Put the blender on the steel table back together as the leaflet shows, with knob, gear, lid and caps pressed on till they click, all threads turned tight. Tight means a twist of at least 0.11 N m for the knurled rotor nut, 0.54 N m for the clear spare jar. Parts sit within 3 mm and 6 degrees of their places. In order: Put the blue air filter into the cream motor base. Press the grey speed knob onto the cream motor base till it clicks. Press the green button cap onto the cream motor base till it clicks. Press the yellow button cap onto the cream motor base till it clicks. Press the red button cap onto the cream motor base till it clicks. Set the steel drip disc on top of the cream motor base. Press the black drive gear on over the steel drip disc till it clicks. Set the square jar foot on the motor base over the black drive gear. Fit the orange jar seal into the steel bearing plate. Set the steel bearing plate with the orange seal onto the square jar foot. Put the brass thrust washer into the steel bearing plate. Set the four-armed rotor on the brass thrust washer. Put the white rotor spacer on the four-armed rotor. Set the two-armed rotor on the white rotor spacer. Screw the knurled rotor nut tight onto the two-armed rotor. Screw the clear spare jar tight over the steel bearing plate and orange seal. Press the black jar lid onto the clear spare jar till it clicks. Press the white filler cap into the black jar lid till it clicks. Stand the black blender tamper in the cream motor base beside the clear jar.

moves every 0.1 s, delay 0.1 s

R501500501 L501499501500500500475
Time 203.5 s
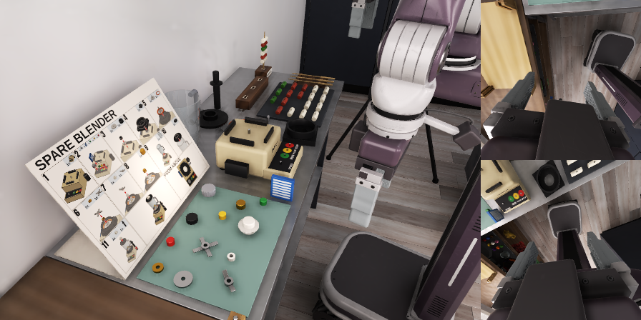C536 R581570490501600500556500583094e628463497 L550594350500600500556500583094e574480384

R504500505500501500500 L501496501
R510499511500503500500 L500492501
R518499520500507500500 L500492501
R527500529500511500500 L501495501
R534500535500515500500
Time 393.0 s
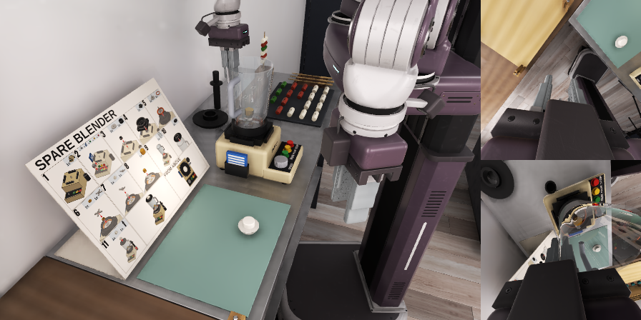C536 R495594475506600494583492445007e530479488 L536584336500600500481500598033e557472373

R506499506501513499500
hold
hold
hold
R501500501501500498521
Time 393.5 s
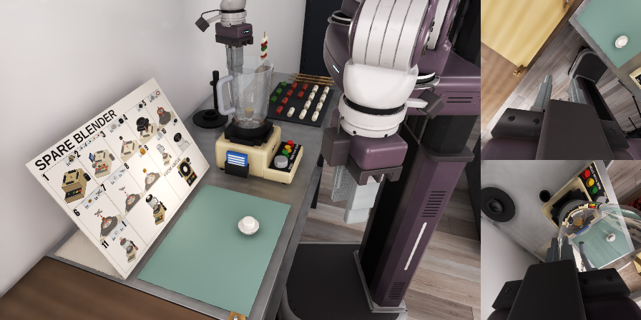C536 R497594477504600493567492426007e532478490 L536584336500600500481500598033e557472373

hold
hold
R501499501
R501497501
R501490502
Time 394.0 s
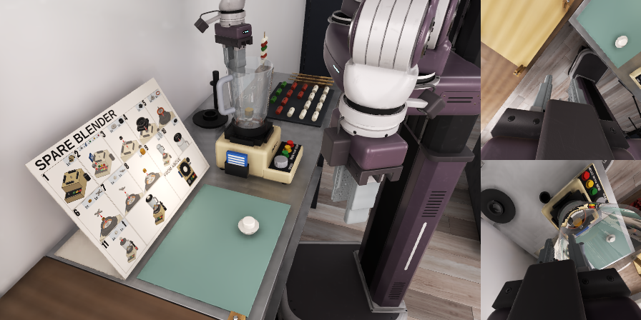C536 R497594477506600493567491426028e531479490 L536584336500600500481500598033e557472373

R500482502500499500500
R501471502500495501500
R502466500500488501500
R506476495500474502500
R509491491501460503500
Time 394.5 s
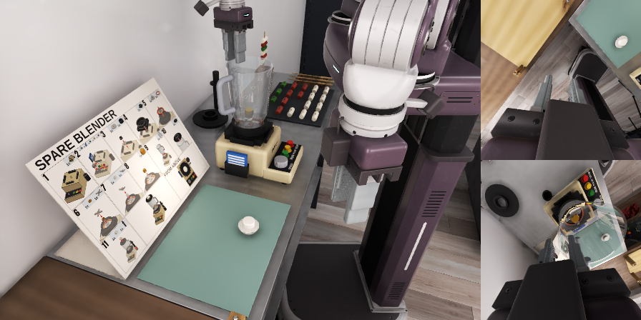C536 R497584477505600494571492430028e538473491 L536584336500600500481500598033e557472373

R511499488501454502500
R511500488500453502500
R511500488500453502500
R511500489501453502500
R511499489501453502500
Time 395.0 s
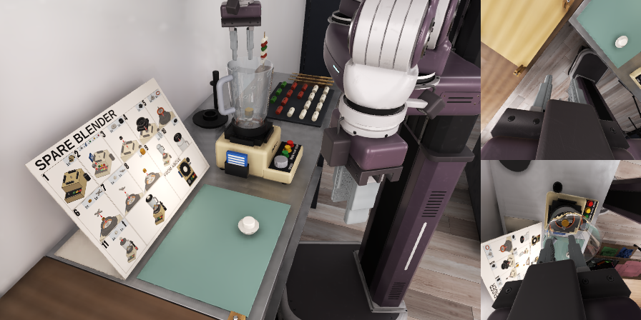C536 R501580472504600498600496500028e543471488 L536584336500600500481500598033e557472373

R511499488501453501500
R511500488501453500500
R511500489501453500500
R511499489501453501500
R510499488502453501500
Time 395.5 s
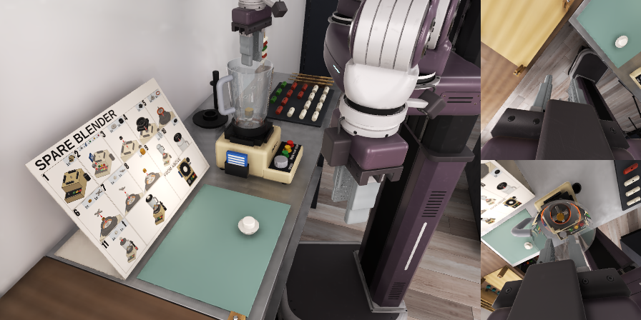C536 R508580464501600503555497583028e547470484 L536584336500600500481500598033e557472373

R511500489503454500500
R511500489503454499500
R510500488503453499500
R509502489503456499500
R507514494502470499500
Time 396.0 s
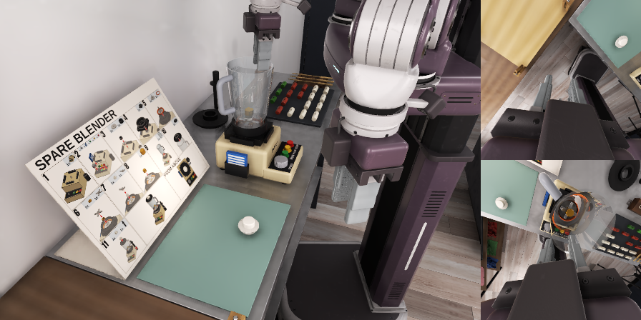C536 R513580457496600507469493595028e550469480 L536584336500600500481500598033e557472373

R503525499500484499500
R500525501500494500500
R499519502500499500472
R500510502
R501503502
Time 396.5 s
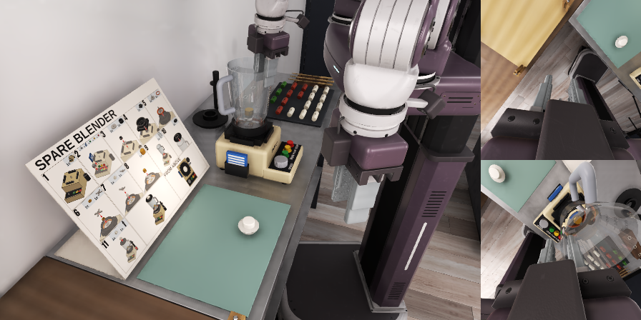C536 R514591455495600508442491581011e545475475 L536584336500600500481500598033e557472374

hold
hold
hold
hold
R497502498500509500500
R492502496500520500500
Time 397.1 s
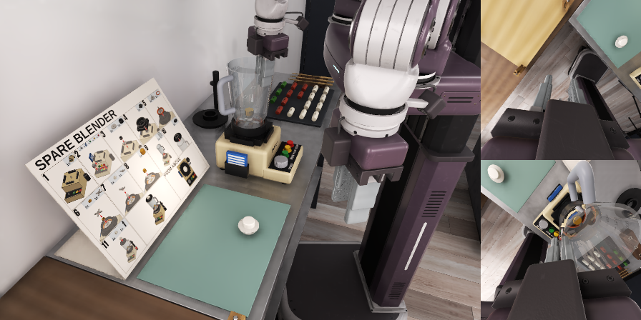C536 R514591456495600507442491581007e545475475 L536584336500600500481500598033e557472373

R486502495499532501500
R482502495499541501500
R479502498499544501500
R479502501499545501500
R479502505500545501500
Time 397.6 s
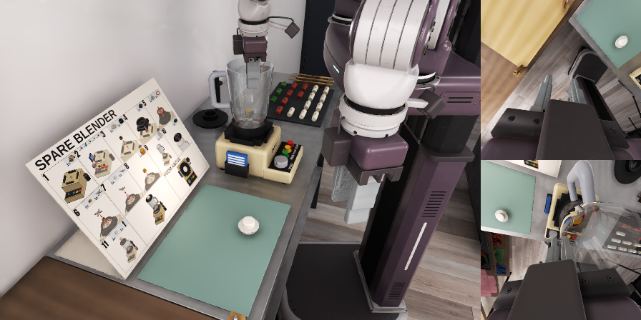C536 R506591453501600509499491600007e539478473 L536584336500600500481500598033e557472373

R480502509500545501500
R482502513500545502500
R483502515500545502500
R486502518501545501500
R489502521501545501500
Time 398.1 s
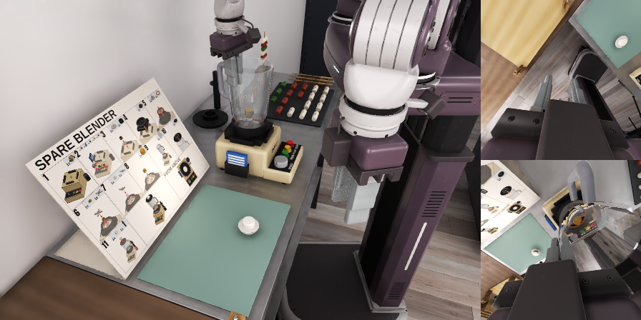C536 R496591457507600505574491567007e531481476 L536584336500600500481500598033e557472373

R493502522501545501500
R496502523501544501500
R500502524501544500500
R503502523501543500500
R505502519501536500500
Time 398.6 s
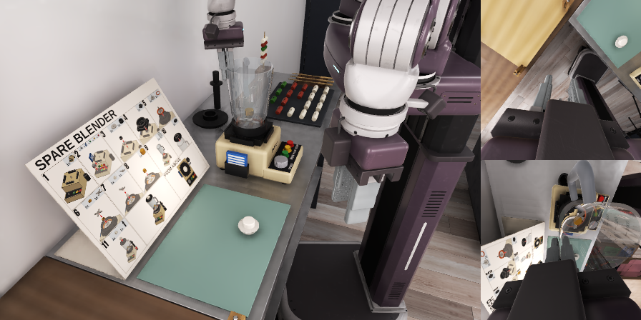C536 R492592468508600498599492489007e529481484 L536584336500600500481500598033e557472373

R505502514501526500500
R503502509501514499500
hold
hold
hold
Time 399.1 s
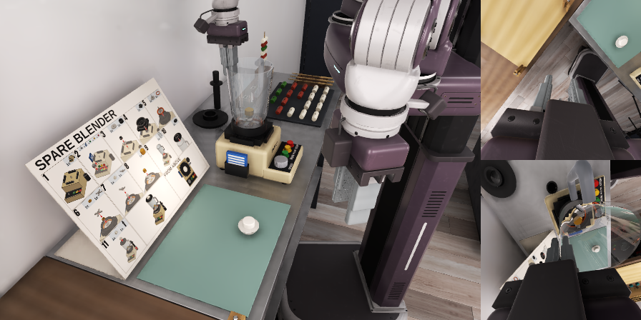C536 R493592473507600496588492454007e530479488 L536584335500600500481500598033e557472373

R501501502500501500500
R501500501500500500521
hold
R501499500
hold
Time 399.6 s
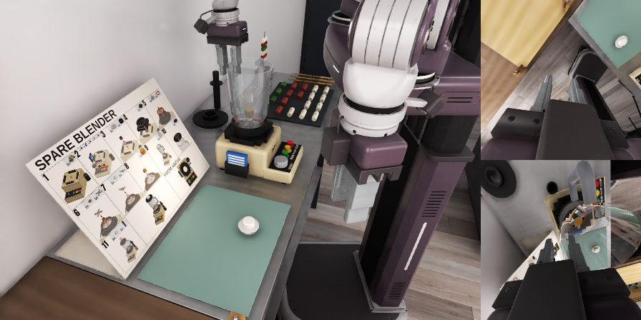C536 R493592474507600496588492454028e530480488 L536584336500600500481500598033e557472374

hold
R501499501
hold
hold
R501491501
R501482501
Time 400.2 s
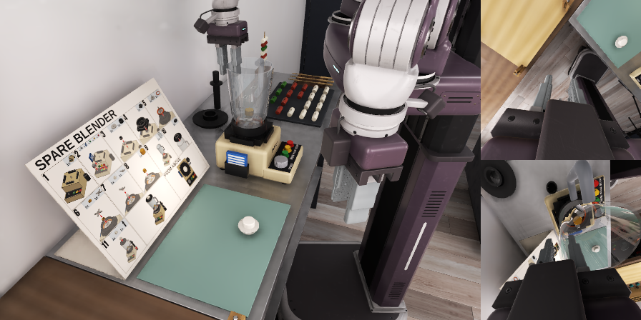C536 R493592473507600496588492454028e530479488 L536584336500600500481500598033e557472373

R501472502500499500500
R499468506500498501500
R493477521500491502500
R487491537499483502500
R484508545499480502500
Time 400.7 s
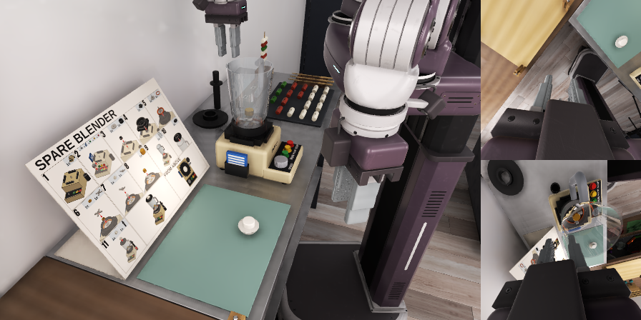C536 R493580475506600496590493457028e537473491 L536584336500600500481500598033e557472373

R483522545500480502540
R485534538501482502540
R488542532501485503524
R490545529501486503500
R491546528501487502500
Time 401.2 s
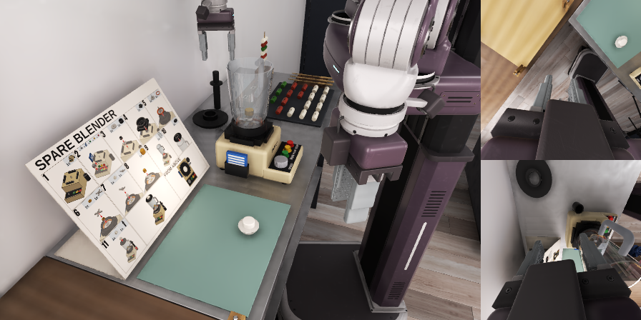C536 R483592498504600496600496492070e526481500 L536584336500600500481500598033e557472373

R491547527501487502500
R491546527501486502500
R491546527501486502500
R491546527501486502500
R491547528502486502500
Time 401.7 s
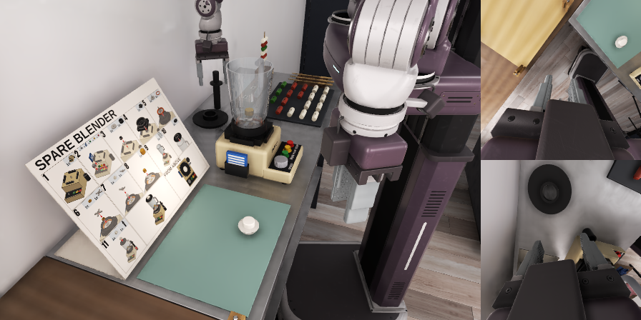C536 R478614511503600497599498516070e513500509 L536584336500600500481500598033e557472373

R491546528502486502500
R491543525501486502500
R492538522501487502500
R495529517501491502500
R497519511501494501500
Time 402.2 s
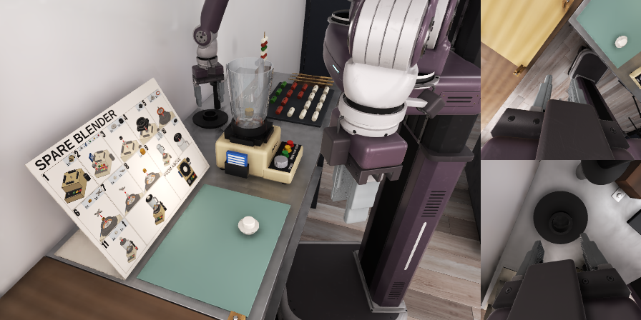C536 R473641526501600499590500543070e505522518 L536584336500600500481500598033e557472373

R499509505
R501502502501499501500
hold
hold
hold
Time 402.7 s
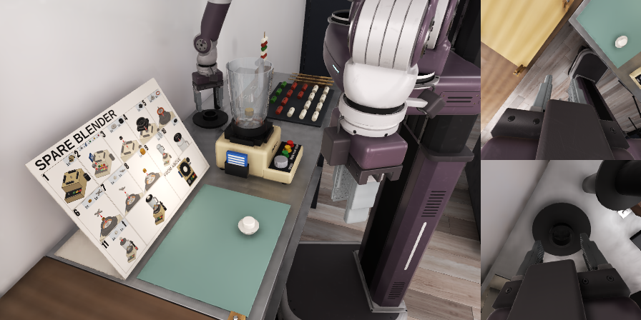C536 R472646529500600500588500548070e505528520 L536584336500600500481500598033e557472373

hold
R500500500
hold
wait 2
R502505500
R502510500
